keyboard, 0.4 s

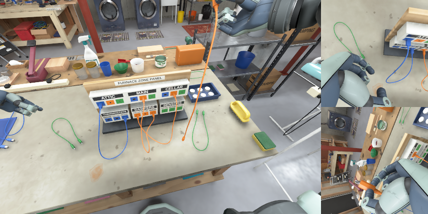R 111 71 353, -91 -21 36, 9 75 65, 3, tips 15 27 91, 15 47 92, 5 38 53, -9 36 47. L -385 331 276, 82 57 -8, 46 -72 -52, 19, tips 14 -17 90, 14 -62 91, 5 -36 63, -8 -34 56. Base. Head -8 49. Camera 683, 0 75 66, 100 0 0

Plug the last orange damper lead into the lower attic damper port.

R> a20 f2 s25 i1 q3 l1 x3 middle 0 0 1
